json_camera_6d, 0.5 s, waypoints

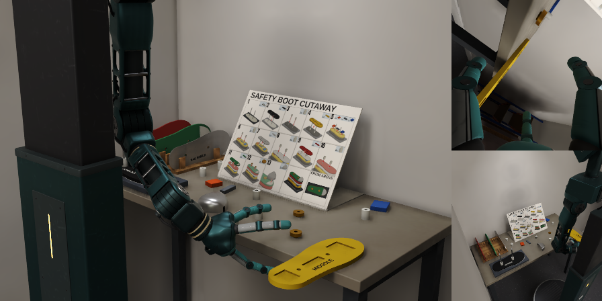R 105 187 1341, 98 4 21, 7 -99 -14, 148, tips 0 -84 153, 73 42 153, -73 42 153. Base. Camera 662, 0 -96 -27
{"arm": {"position": [0.105, 0.187, 1.341], "rotation": [-0.205, -0.148, 0.967, 0.072, -0.988, -0.136], "gripper": 0.148, "thumb": [0.000, -0.084, 0.153], "index": [0.073, 0.042, 0.153], "middle": [-0.073, 0.042, 0.153]}, "base": [0.000, 0.000, 0.000]}

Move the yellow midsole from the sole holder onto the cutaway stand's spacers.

{"arm": {"position": [0.114, 0.180, 1.364], "rotation": [-0.602, 0.086, 0.794, 0.233, -0.932, 0.278], "gripper": 0.148, "thumb": [0.000, -0.084, 0.153], "index": [0.072, 0.042, 0.153], "middle": [-0.073, 0.042, 0.153]}, "base": [0.000, 0.000, 0.000]}
